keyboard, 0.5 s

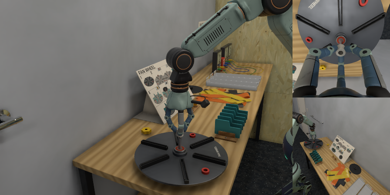R 96 395 741, -1 100 0, -88 -1 -48, 19, tips 0 -19 146, 15 9 145, -14 8 145. Base. Camera 529, -2 34 94, 100 6 0

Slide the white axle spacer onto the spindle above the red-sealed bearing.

> f47 x15 middle 0 0 1
